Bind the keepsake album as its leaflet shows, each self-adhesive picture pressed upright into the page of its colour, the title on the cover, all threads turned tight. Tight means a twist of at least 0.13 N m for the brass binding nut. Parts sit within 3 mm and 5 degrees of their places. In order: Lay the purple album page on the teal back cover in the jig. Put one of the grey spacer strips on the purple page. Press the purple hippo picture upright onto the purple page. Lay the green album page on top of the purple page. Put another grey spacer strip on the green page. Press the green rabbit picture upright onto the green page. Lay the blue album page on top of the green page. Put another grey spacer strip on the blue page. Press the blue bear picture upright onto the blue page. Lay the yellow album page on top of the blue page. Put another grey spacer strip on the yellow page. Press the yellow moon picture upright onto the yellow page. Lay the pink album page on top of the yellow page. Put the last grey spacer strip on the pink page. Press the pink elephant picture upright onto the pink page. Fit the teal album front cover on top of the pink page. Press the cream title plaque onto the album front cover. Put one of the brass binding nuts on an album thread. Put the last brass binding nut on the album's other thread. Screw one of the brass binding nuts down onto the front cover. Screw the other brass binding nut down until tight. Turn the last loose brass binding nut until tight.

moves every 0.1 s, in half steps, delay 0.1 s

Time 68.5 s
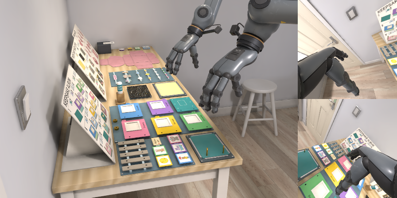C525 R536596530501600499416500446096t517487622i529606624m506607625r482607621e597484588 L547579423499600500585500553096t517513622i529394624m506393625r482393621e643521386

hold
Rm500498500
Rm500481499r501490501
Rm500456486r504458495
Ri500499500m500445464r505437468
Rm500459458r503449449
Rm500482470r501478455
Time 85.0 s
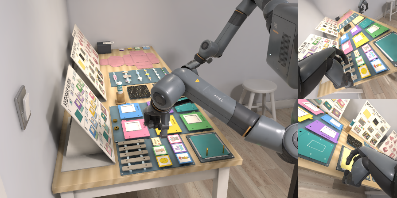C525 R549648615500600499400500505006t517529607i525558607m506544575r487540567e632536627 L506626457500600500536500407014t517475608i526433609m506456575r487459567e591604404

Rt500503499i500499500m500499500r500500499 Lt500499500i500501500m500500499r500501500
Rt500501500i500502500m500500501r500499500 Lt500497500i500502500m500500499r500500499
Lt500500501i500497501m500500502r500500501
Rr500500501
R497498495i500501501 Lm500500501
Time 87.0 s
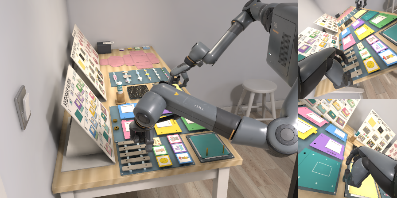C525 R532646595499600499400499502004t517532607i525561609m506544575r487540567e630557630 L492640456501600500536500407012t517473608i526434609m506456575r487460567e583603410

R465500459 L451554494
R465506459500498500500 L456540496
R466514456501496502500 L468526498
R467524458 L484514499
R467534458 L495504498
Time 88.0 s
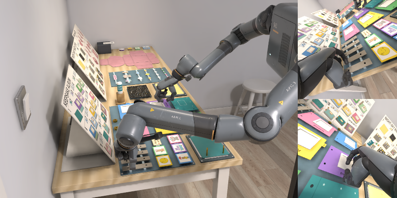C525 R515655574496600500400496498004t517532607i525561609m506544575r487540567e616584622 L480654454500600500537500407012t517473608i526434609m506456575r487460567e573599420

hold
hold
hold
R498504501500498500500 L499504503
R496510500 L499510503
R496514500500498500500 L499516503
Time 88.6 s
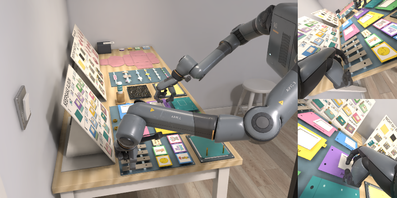C525 R515655574497600500400497498004t517532607i525561609m506544575r487540567e615584622 L480654455500600500537500407012t517473608i526434609m506456575r487460567e573599420

R496516500 L498516501500502500500
R498516501 L498516501
R500514500 L500514500
R502510499 L500510500
R500506500 L500506500
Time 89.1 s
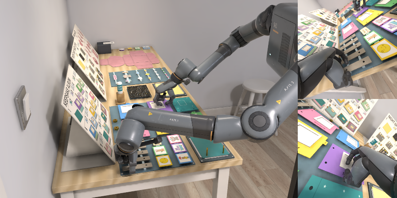C525 R514659574497600500400497497004t517532607i525561609m506544575r487540567e615587621 L479659455501600500536500407012t517473608i526434609m506456575r487460567e572600422

hold
hold
hold
Rt500505501i500495500 L502502499
L502504499
Ri500495500
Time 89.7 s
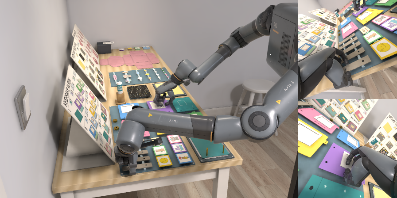C525 R514660574496600500400496497001t517534608i525558609m506544575r487540567e615587620 L479660455500600500536500407012t517473608i526434609m506456575r487460567e572600422

Rt500503500i500495500 L500502500
Rt500503500i500495500
R500500500t500499499i500499499
R503492501t501503497i500496497m500500499r500500499
R502478499t501505497i500495497m500500498r500500498
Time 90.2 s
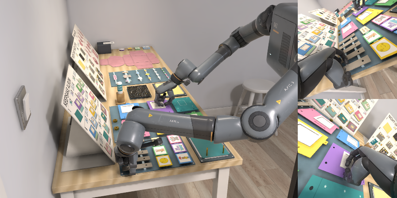C525 R514660574497600500400497497000t517536608i525554610m506544575r487540567e615587620 L479660455500600500536500407012t517473608i526434609m506456575r487460567e572600422

R506458488t501506498m500500497r500500497 Li500500501
R512444474i500494497m500500497
R525452455t501507497i500493496
R536468436499500503500m500500498r500501499
R544486420t501508496i499492495r500501499
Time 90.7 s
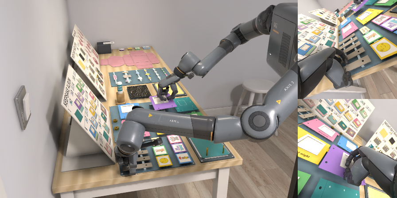C525 R519649567496600500400496497000t517536608i525555610m506544571r487540564e616583622 L479660455500600500536500407012t517474608i526434609m506456575r487460567e572600422

R549496412
R552502409498500501500t501509496i499491494m500500499r500500499e498542477
R551502407e496544473
R551502407499500503500t501510495i499489493m500500499r500500499e494550465
R552502409t502511495r500500499e495552461 Li500499500
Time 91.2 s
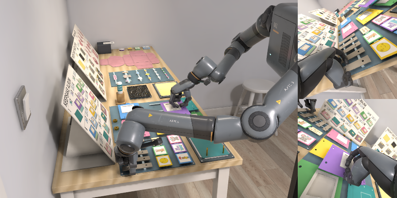C525 R532647544494600499400494497000t517536608i525555610m506544570r487541562e616593617 L479660455500600500536500407012t517474608i526434609m506456575r487460567e572600422

R552502409e493554457
R551500407498498501500t502512494i499488492m500500499r500500499e490552451
R552500409499498503500e490550445
R552500409499500503500t502513493i499487491m500500499e490548441
R552502409t503514493i499486491m500500499r500500499e489546434
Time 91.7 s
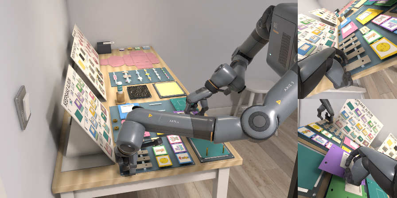C525 R548647516491600498400491497000t517536608i525554610m506544568r487541561e614610601 L479660455500600500536500407012t517474608i526434609m506456575r487460567e572600422

R551502412498500501500e490544432
R546500419t503515492i499485490m500500499e492536435
R538500431t503516491i499485489
R528500451498500501500
R518500472t503517490i499484488m500500499r500501499 Li500500501
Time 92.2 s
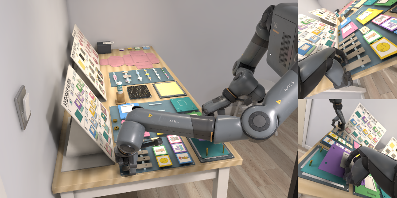C525 R558647498490599497401490497000t517536608i525554610m506544567r487541560e612618587 L479660455500600500536500407012t517474608i526434609m506456575r487460567e572600422

R507502488
Rt504518489i499483487
R500500500
Rt504519488i499482486m500501499r500500499
R499500498
R498502492501500497500t504521487i499481485 L496502502
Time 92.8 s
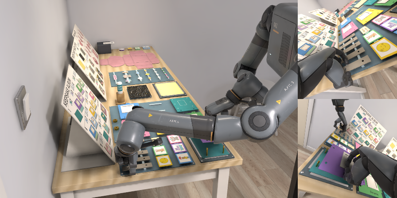C525 R560647495490599496401490497000t517536608i525554610m506545566r487542559e612620584 L479660455500600500536500407012t517474608i526434609m506456575r487460567e572600422

R499504483503500492500 L495500503
R498508481503500492500 Li500499500
R498510481501500493500t505522486i499480484m500500499r500501499 L498500501
R498510487502500495500
R498506492500500496500t505523485i499479483m500500499
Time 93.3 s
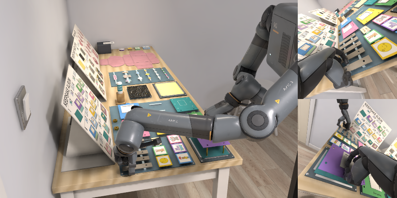C525 R560650491496600498400496497000t517536608i525554610m506545565r486543558e611621578 L479660455501600500536500407012t517474608i526434609m506456575r487460567e571599423

R499506498
R500510500500500500500t505524484i498478482m500500499r500500499
R500512500
R500510500
R500506500
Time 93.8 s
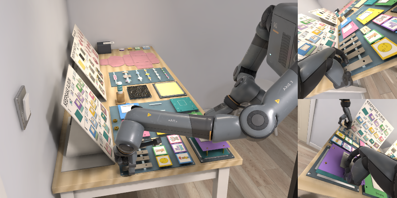C525 R560652490497600498400497497000t517536608i525554610m506545564r486543557e611622578 L479660455500600500536500407012t517474608i526434609m506456575r487460567e571599423

hold
hold
R500510500 Lt500497500i500503500
R500518500e497498504 Lt500495500i500505500
R501524502e498498505 Li500505500
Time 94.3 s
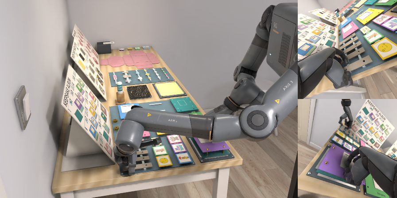C525 R560654490497600498400497497000t517536608i525554610m506545564r486543557e611622578 L479660455500600500536500407010t517472608i526435609m506456575r487460567e571599423

R501526502 Li500505500
R502522499 Lt500499498i500504498
R500516500t504519489i499483487 L500500500m500500498r500500499
Rt501507497i499494496 L500490500t501496498i500505498r500500498
Rt500499500i500501500 L503476501m500500497r500500497
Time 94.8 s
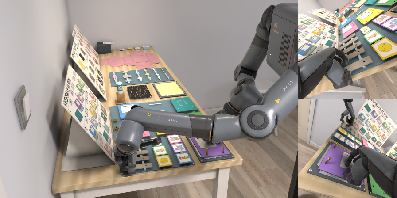C525 R560659490497600498400497497000t517536608i525554610m506545564r486543557e611621579 L479659455501600500536500407007t517471607i525439609m506456574r487460566e571599423

Rt500498500 L513458505t501494498i500505498
R502500499t500497500i500502500 L528446509t501493498i500506497m500500498r500500498
R502490499t500497500i500503500 L551454514
R501478502t500495500i501507500m500500502r500499502 L574472520500500500500t501492497i499508496m500500499
R500468513t500498499i500505499m500499505r500499505 L590488526
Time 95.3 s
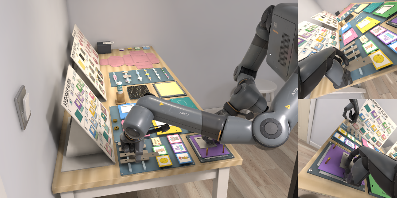C525 R560658490497600498400497497001t517533608i525557610m506545564r486543557e612622579 L487649458500600500536500407007t517471608i525439609m506456571r487460563e578602416

R496466529m500500506r500498506 L598496529t501490496i499509496m500500499r500499499
R492478553m500500506r500498506e505484544 L603500531
R489492576m500500505r500499505e514476566 L603502531499498498500t501489496i499510495m500500499
R489498594503502501500m500499504e524466579 L601502532t502488495i499511494m500500499r500500499
R486500602m500499503r500500502e531456585 L604500533
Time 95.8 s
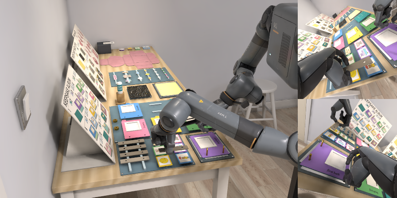C525 R558652507497600499400497498004t517532607i525561609m506544573r487540566e615616593 L516648466500600499538499407007t517471608i525439610m506456570r487459562e603612407

R485500604m500500502e535448588 L603500531
R487500603e535442583 L600500528t502487494i499512493m500500499r500500499
R489500594e533440570 L590500526
R488502578e528444555 L577500523t502485493i499513492m500500499
R491508555503500501500e521460534 L554500516
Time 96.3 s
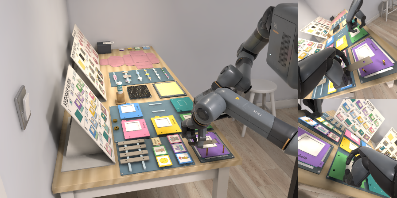C525 R555653530497600499400497498004t517532607i525561609m506544575r487540566e622604610 L540648473500600499538499407007t517471608i525439610m506456568r487459561e620614404

R494512534e513478518 L533500509t503484493i499515491m500500499r500500499
R497508517e506490508 L515502504
Lt503483492i499516490m500500499
hold
Lt503482491i499517490m500500499r500499499
R500502500
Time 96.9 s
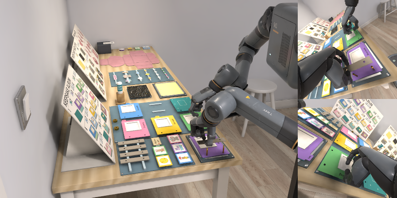C525 R553654537497600500400497498004t517532607i525561609m506544575r487540566e626598616 L546648475500600499537499407007t517471608i525439610m506456567r487459560e626614403

R498506501 L505502496t503481490i498518489m500500499
R498510501 L511504490
R499514503 L515510489t504479490i499519488m500499499r500500499
R499516503 L515516489502498499500
R498516501 L510514493t504478489i499519487m500500499
